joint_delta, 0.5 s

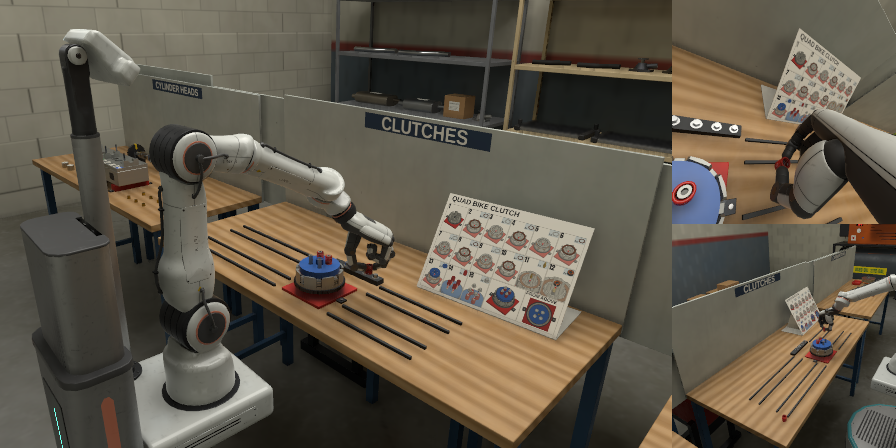R joints -5 -5 122 -45 41 46, 578 -12 104, 0 -1 -100, 88 -47 1, 4, tips 25 48 154, 25 83 156, 9 64 89, -14 60 79, -31 60 72. Torso joints 389. Base. Camera -380 -932 755, 62 69 -36, 75 -66 2

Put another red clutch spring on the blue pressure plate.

R286467484365776697496t501508497i502491495m500500500r500500500l501500500 B500500500
